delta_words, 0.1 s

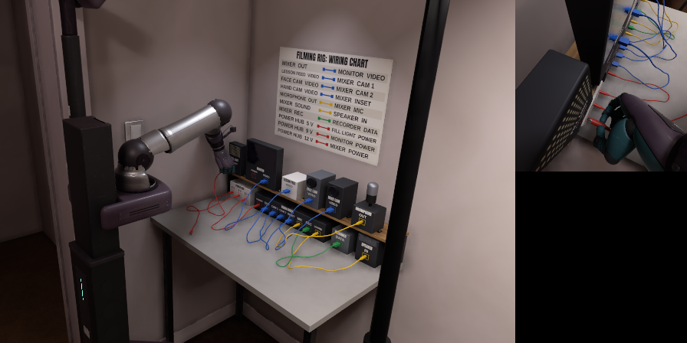R -111 707 1934, -4 82 57, 61 47 -64, 0, tips 18 37 105, 19 56 108, 7 45 62, -10 42 57, -20 38 54. Base. Camera 858, 2 34 94, 100 -5 0

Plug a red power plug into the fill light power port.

R right 10 up 1 away 9 tipaway 1 cw 1t503524482i506476480m500499501r500499499l501500500 B500500500
